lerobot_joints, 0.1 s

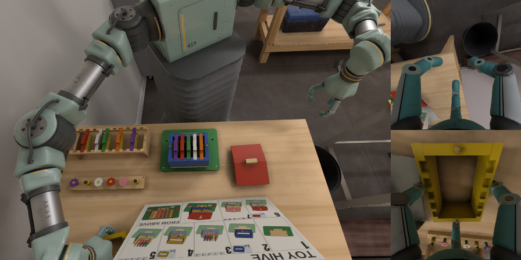R joints 83 60 -91 54 -120 99 -78, 523 -579 44, 0 -1 -100, -74 -67 1, 107, tips 0 -64 147, 58 35 148, -46 27 148. L joints 79 52 -74 104 -137 122 87, 488 287 104, 0 0 -100, 21 98 0, 59, tips 0 38 146, 33 -19 147, -33 -19 147. Torso joints 319. Base. Camera 606 -313 705, -41 21 -89, 51 86 -3
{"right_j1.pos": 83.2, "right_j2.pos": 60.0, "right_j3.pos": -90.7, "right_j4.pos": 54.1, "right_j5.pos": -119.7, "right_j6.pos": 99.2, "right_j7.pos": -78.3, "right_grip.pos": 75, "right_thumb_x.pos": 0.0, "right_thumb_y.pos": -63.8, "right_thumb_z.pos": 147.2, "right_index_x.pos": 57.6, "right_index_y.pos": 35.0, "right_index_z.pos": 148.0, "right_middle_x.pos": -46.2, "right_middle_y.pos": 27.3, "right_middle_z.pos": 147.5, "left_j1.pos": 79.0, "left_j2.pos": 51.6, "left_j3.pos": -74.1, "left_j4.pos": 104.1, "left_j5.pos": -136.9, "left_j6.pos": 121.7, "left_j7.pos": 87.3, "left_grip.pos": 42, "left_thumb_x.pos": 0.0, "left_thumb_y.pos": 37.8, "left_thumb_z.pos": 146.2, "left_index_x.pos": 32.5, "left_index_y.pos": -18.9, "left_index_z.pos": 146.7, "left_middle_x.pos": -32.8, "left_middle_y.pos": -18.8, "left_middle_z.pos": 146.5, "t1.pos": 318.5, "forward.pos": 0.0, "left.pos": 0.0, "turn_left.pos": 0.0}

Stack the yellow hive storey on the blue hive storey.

{"right_j1.pos": 86.7, "right_j2.pos": 64.8, "right_j3.pos": -91.1, "right_j4.pos": 62.5, "right_j5.pos": -121.8, "right_j6.pos": 103.1, "right_j7.pos": -72.2, "right_grip.pos": 65, "right_thumb_x.pos": 0.0, "right_thumb_y.pos": -47.4, "right_thumb_z.pos": 147.4, "right_index_x.pos": 39.5, "right_index_y.pos": 17.1, "right_index_z.pos": 148.1, "right_middle_x.pos": -32.3, "right_middle_y.pos": 18.9, "right_middle_z.pos": 146.8, "left_j1.pos": 79.0, "left_j2.pos": 51.6, "left_j3.pos": -74.1, "left_j4.pos": 104.3, "left_j5.pos": -136.9, "left_j6.pos": 121.7, "left_j7.pos": 87.3, "left_grip.pos": 42, "left_thumb_x.pos": 0.0, "left_thumb_y.pos": 38.1, "left_thumb_z.pos": 146.3, "left_index_x.pos": 33.0, "left_index_y.pos": -19.2, "left_index_z.pos": 146.5, "left_middle_x.pos": -32.8, "left_middle_y.pos": -19.0, "left_middle_z.pos": 146.3, "t1.pos": 318.6, "forward.pos": 0.0, "left.pos": 0.0, "turn_left.pos": 0.0}
